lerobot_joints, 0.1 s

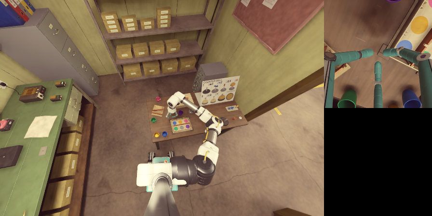R joints 60 36 -66 93 -115 96 43, 510 -114 891, -1 -1 -100, -99 -12 1, 22, tips 0 -17 199, 15 9 200, -15 9 199. Torso joints 433. Base. Camera 48 -10 1939, 47 -1 -88, -3 -100 0
{"j1.pos": 59.6, "j2.pos": 36.1, "j3.pos": -66.1, "j4.pos": 92.8, "j5.pos": -114.6, "j6.pos": 96.0, "j7.pos": 43.3, "grip.pos": 12, "thumb_x.pos": 0.0, "thumb_y.pos": -17.2, "thumb_z.pos": 199.4, "index_x.pos": 14.9, "index_y.pos": 9.1, "index_z.pos": 199.6, "middle_x.pos": -14.6, "middle_y.pos": 8.7, "middle_z.pos": 199.1, "t1.pos": 432.7, "forward.pos": 0.0, "left.pos": 0.0, "turn_left.pos": 0.0}

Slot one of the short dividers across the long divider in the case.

{"j1.pos": 62.0, "j2.pos": 27.5, "j3.pos": -66.6, "j4.pos": 83.3, "j5.pos": -116.4, "j6.pos": 95.6, "j7.pos": 43.3, "grip.pos": 12, "thumb_x.pos": 0.0, "thumb_y.pos": -17.7, "thumb_z.pos": 199.3, "index_x.pos": 15.0, "index_y.pos": 9.1, "index_z.pos": 199.5, "middle_x.pos": -14.0, "middle_y.pos": 8.8, "middle_z.pos": 199.1, "t1.pos": 432.7, "forward.pos": 0.0, "left.pos": -0.1, "turn_left.pos": 0.0}
